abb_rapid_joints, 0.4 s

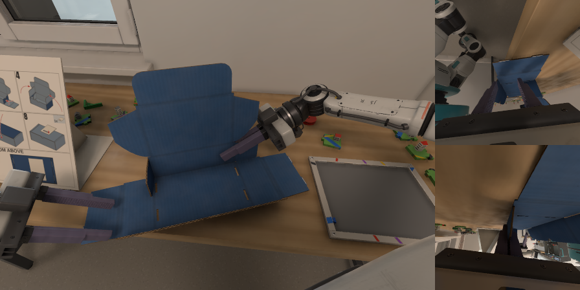R joints 64 64 -80 88 -35 59 -84, 477 -183 38, 6 88 -46, -99 12 10, 3. L joints 62 62 -72 108 -60 60 -66, 402 112 40, -9 -76 -64, 99 -12 1, 56. Torso joints 252. Base. Camera 145 -29 443, 65 -26 -71, -37 -93 0
T_ROB_R: MoveAbsJ [64.1,64.5,-80.2,88.4,-34.8,58.7,-83.5], vmax, fine, tool0;
T_ROB_R: g_MoveTo 2.5;
T_ROB_L: MoveAbsJ [62.2,61.7,-72.2,108.1,-60.3,59.7,-65.7], vmax, fine, tool0;
T_ROB_L: g_MoveTo 56.4;
Set_torso [252.3];
Set_base [0.0,0.0,0.0];

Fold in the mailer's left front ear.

T_ROB_R: MoveAbsJ [63.9,64.4,-80.2,88.4,-34.7,58.5,-84.1], vmax, fine, tool0;
T_ROB_R: g_MoveTo 0.0;
T_ROB_L: MoveAbsJ [56.8,73.6,-72.3,125.4,-62.4,52.8,-63.2], vmax, fine, tool0;
